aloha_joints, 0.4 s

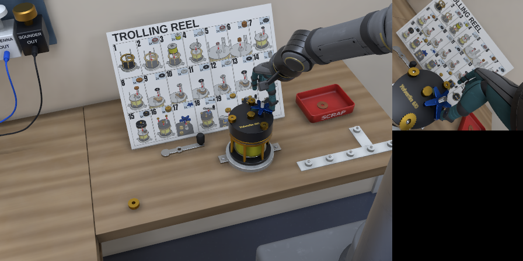R joints 47 26 57 115 -55 19 37, 522 51 976, 0 0 -100, 98 18 0, 48, tips 13 -2 104, 12 81 106, 5 36 62. Torso joints 578. Base. Camera -220 350 1658, 70 -13 -70, -23 -97 -6
[0.826, 0.461, 1.001, 2.010, -0.955, 0.332, 0.651, 0.60, 0.013, -0.002, 0.104, 0.012, 0.081, 0.106, 0.005, 0.036, 0.062, 0.578, 0.000, 0.000, 0.000]

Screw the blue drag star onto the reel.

[0.814, 0.419, 0.999, 2.049, -0.951, 0.313, 0.689, 0.60, 0.015, -0.003, 0.104, 0.013, 0.081, 0.106, 0.005, 0.036, 0.062, 0.578, 0.000, 0.000, 0.000]
